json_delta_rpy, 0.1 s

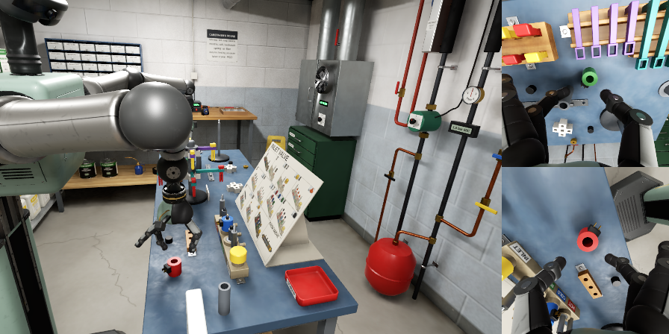R 386 -149 75, 1 0 -100, -93 37 -1, 61, tips 0 -40 145, 23 102 129, 0 38 147, -23 102 129. L 462 697 119, 0 -1 -100, 17 99 -1, 47, tips 0 33 145, 23 -102 129, 0 -32 147, -23 -102 129. Base. Camera 387 -840 564, 26 90 -35, 96 -26 5

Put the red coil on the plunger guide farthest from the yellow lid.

{"right": {"position": {"x": -1.6, "y": -2.5, "z": 0.1}}}
